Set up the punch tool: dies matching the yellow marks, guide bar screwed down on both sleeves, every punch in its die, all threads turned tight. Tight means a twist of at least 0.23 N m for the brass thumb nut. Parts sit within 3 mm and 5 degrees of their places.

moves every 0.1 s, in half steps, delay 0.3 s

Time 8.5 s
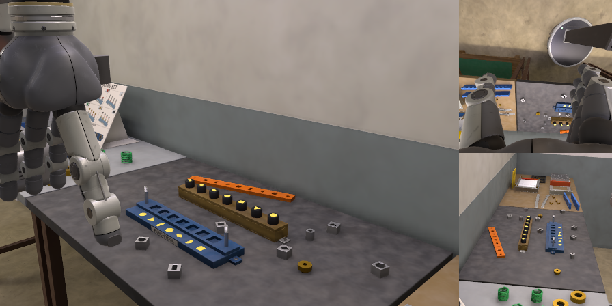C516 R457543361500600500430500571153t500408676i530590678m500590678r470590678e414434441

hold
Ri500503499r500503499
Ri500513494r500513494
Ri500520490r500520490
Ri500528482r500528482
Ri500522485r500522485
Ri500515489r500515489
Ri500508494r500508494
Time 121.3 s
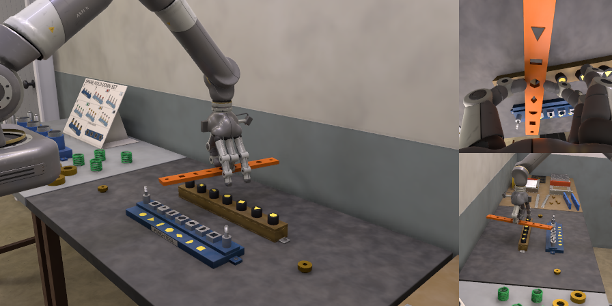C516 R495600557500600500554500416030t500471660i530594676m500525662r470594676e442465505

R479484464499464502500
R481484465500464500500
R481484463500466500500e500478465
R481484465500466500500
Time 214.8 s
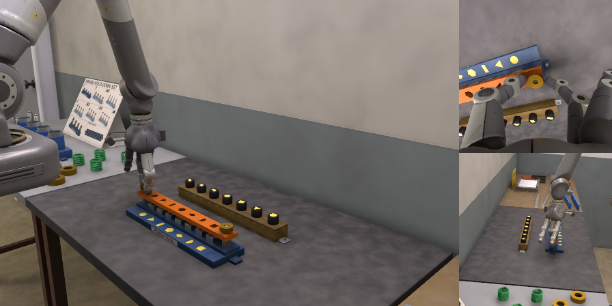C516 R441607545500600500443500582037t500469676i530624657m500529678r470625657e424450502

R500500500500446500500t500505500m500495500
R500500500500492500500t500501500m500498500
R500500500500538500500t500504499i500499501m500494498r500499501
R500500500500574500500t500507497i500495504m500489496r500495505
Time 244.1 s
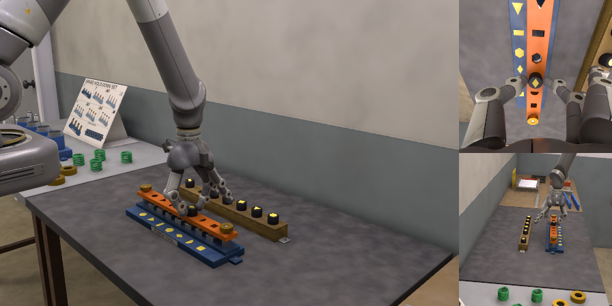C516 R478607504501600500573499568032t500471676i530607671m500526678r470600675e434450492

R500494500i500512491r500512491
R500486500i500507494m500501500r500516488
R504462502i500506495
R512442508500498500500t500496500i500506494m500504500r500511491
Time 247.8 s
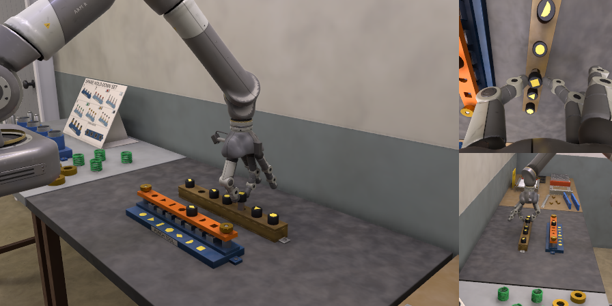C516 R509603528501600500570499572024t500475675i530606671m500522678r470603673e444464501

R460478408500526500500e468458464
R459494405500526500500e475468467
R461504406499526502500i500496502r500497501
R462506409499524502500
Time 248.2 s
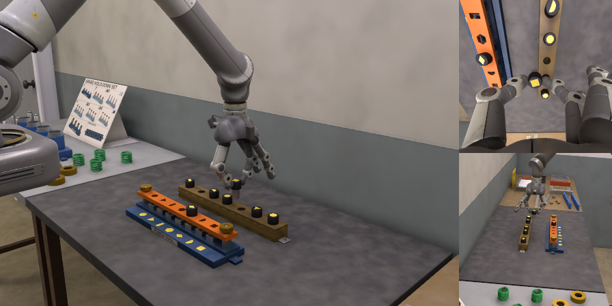C516 R504593515501600501580498560024t500475675i530601674m500522678r470599674e436453493

R466512424500520500500
R474514445500516500500
R487514470
R496514489
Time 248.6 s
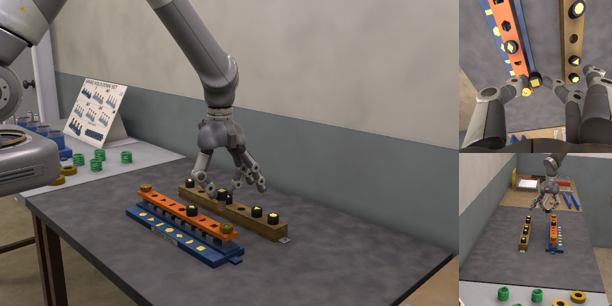C516 R495595494501600501590498544024t500475675i530597676m500522678r470596676e433447486

R499512497
R500506500
R500502500
hold
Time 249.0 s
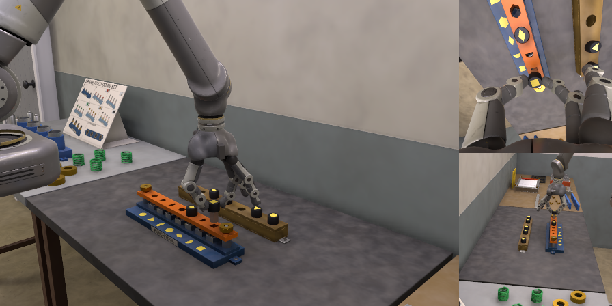C516 R493598488501600501592498539024t500475675i530597676m500522678r470595676e435448485

hold
R500500500
hold
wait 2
R499500502498502499500
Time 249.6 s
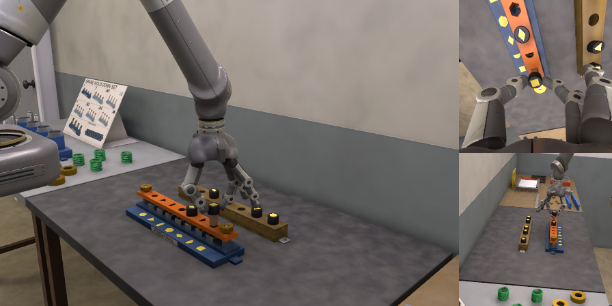C516 R493599488501600501592499539024t500475675i530597676m500522678r470595676e435448485

hold
R499500502497502501500
R499500502
R499500502498502499500
R500502500
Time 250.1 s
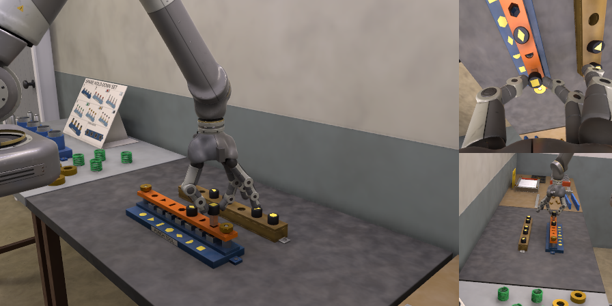C516 R492599489501600499593499538024t500475675i530597676m500522678r470595676e435449486

R500504500
R500504500
R500504500
hold
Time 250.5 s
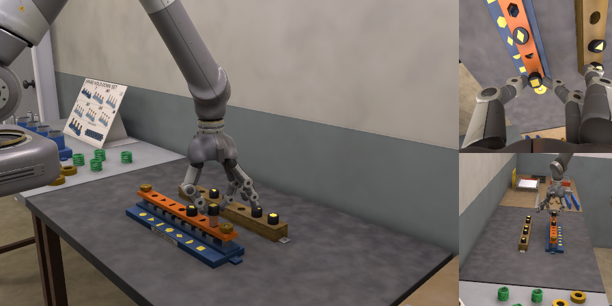C516 R492600489502600498593499537024t500475675i530597676m500522678r470595676e435449487

R500500500
hold
hold
R500504500
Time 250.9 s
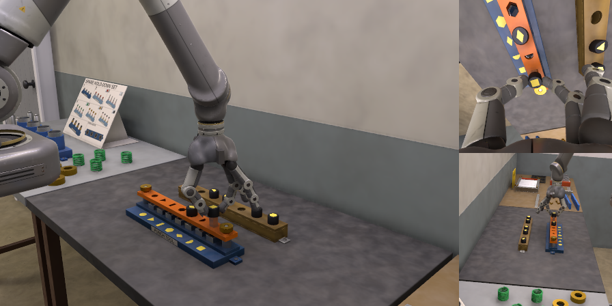C516 R492601489502600498593499537024t500475675i530597676m500522678r470595676e436450487

R500508500
R500514500
R498520499
R498522499
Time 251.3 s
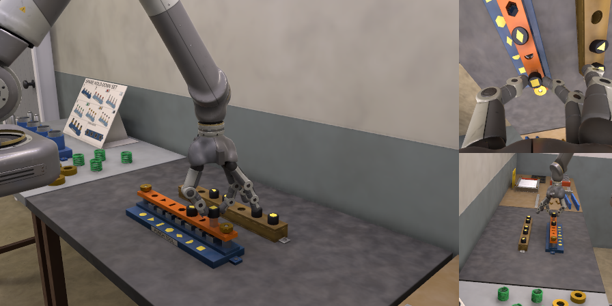C516 R493602489502600498593499537024t500475675i530597676m500522678r470595676e437450488

R500518500t500510497i500499500m500485495r500499500
R500512500t500503499m500495498
R500506500t500499500i500501500m500501500r500501500
Rt500498500i500501500m500502500r500501500
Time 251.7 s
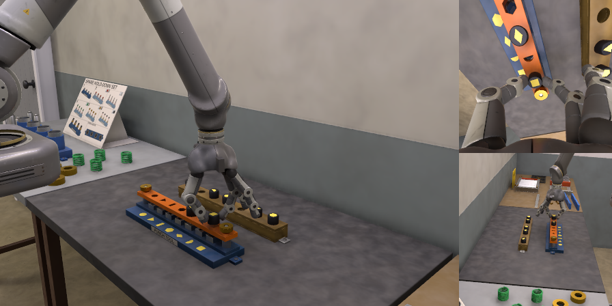C516 R492607489501600498593499537024t500475675i530596676m500522678r470595676e440453488

Rt500496500m500503500
Rt500496500m500503500
hold
Rt500499500i500511494m500503500r500512494
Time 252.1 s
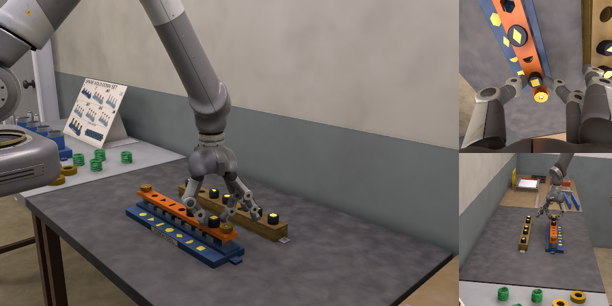C516 R492607489502600498593499537029t500472676i530597676m500525678r470596676e440453488

R500494500i500519488r500517490
R500484500500498500500i500520487r500517490
R504462502500492500500i500517488r500515489
R513442506502486501500t500497500i500511491m500503500r500513490
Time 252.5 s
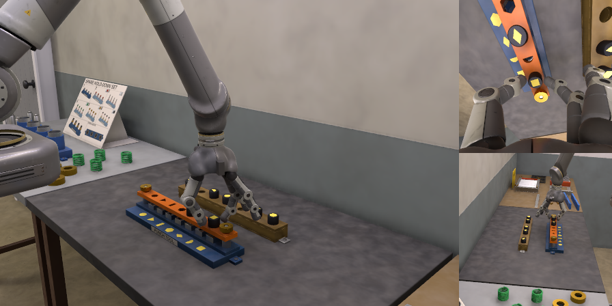C516 R492606489502600498593499537035t500470676i530605671m500528678r470605672e440453488

R537442516502482501500i500507494r500510492
R561460529499480502500t500497500m500503500r500507495
R579486539499480502500t500498500
R586506543500480500500
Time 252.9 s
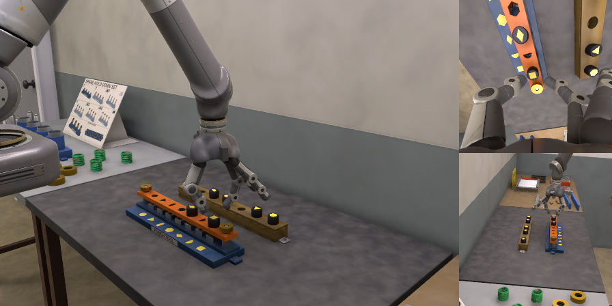C516 R496596491502600500589498546039t500468676i530622659m500530678r470621660e435448485

R588512539500480500500i500501499
R585516540502478501500
R580530538502478501500
R569546533501480498500
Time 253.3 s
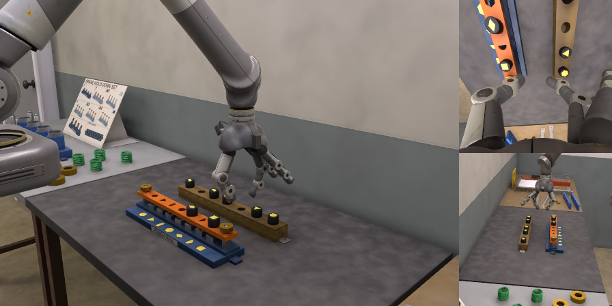C516 R515595499501600499580500559042t500467676i530624658m500531678r470625657e444457489

R545562522501482498500
R521570512503484499500e535552509
R507558503
R501536498501498498500t500504500m500495500
